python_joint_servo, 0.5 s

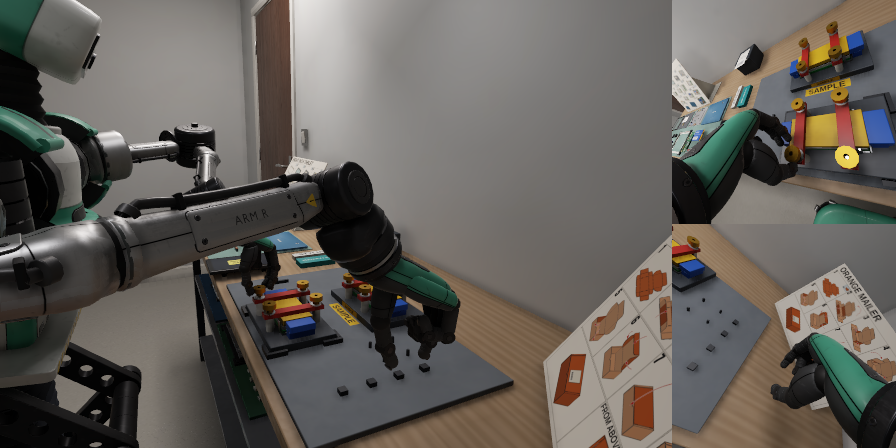R joints 98 93 -89 123 70 -59 35, 464 -362 146, 2 0 -100, 100 1 2, 17, tips 15 24 124, 15 69 126, 6 44 74, -10 40 66, -21 39 60. L joints 104 30 -106 129 59 -100 130, 388 61 85, 0 -1 -100, -86 -51 1, 32, tips 15 -22 125, 24 -69 126, 7 -70 126, -10 -40 65, -21 -40 59. Torso joints 251. Base. Camera 212 -714 400, 40 89 -23, 91 -41 1
right.servo_j([1.707, 1.624, -1.559, 2.146, 1.224, -1.031, 0.613])
right.gripper.move(0.017)
right.move_thumb(0.015, 0.024, 0.124)
right.move_index(0.015, 0.069, 0.126)
right.move_middle(0.006, 0.044, 0.074)
right.move_ring(-0.010, 0.040, 0.066)
right.move_little(-0.021, 0.039, 0.060)
left.servo_j([1.819, 0.528, -1.842, 2.257, 1.035, -1.748, 2.264])
left.gripper.move(0.032)
left.move_thumb(0.015, -0.022, 0.125)
left.move_index(0.024, -0.069, 0.126)
left.move_middle(0.007, -0.070, 0.126)
left.move_ring(-0.010, -0.040, 0.065)
left.move_little(-0.021, -0.040, 0.059)
torso.move(0.251)
base.move(0.000, 0.000, 0.000)

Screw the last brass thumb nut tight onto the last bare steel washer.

right.servo_j([1.707, 1.626, -1.559, 2.145, 1.227, -1.029, 0.610])
right.move_thumb(0.015, 0.025, 0.124)
right.move_index(0.016, 0.068, 0.126)
right.move_ring(-0.010, 0.041, 0.066)
right.move_little(-0.021, 0.039, 0.059)
left.servo_j([1.820, 0.538, -1.841, 2.163, 1.021, -1.700, 2.174])
left.gripper.move(0.028)
left.move_thumb(0.015, -0.026, 0.124)
left.move_ring(-0.010, -0.040, 0.066)
left.move_little(-0.021, -0.039, 0.059)
